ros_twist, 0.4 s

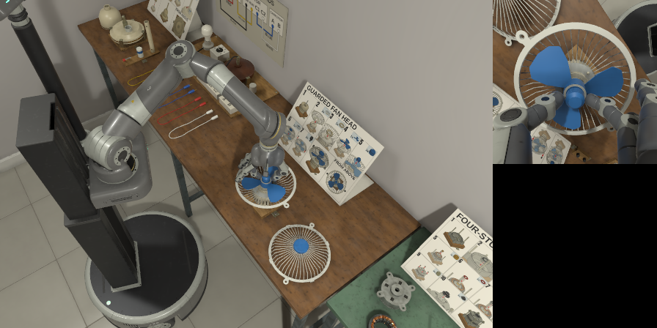R 569 -120 180, 0 1 -100, -91 41 0, 33, tips 0 -29 175, 30 99 175, 0 27 178, -30 99 175. Base. Camera 290 -921 1388, 15 58 -80, 97 -25 0

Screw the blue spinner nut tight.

twist: {linear: {x: -0.002, y: -0.001, z: 0.001}, angular: {x: -0.01, y: 0.00, z: 2.00}}
gripper: {position: 0.036}
thumb: {thumb_x: 0.000, thumb_y: 0.000, thumb_z: 0.000}
index: {index_x: 0.000, index_y: 0.050, index_z: -0.034}
middle: {middle_x: 0.000, middle_y: 0.003, middle_z: 0.001}
ring: {ring_x: 0.000, ring_y: 0.050, ring_z: -0.034}
cmd_vel: {linear: {x: 0.000, y: 0.000}, angular: {z: 0.000}}
